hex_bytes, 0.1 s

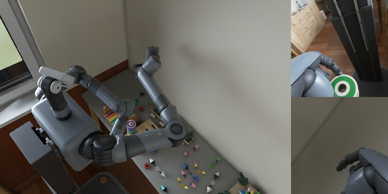R 23 961 1039, 4 90 44, 4 -44 90, 48, tips 17 2 124, 27 90 125, 6 44 75, -13 40 66. L -191 1315 749, -18 98 9, 25 -4 97, 35, tips 16 -10 124, 26 -78 125, 6 -45 63, -14 -43 56. Camera 1479, 0 78 62, 100 1 0

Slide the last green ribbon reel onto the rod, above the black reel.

80080080080080080080580080080080080080080080080080080080077683B6FF811842799CC0800800800800800800800800800800800800
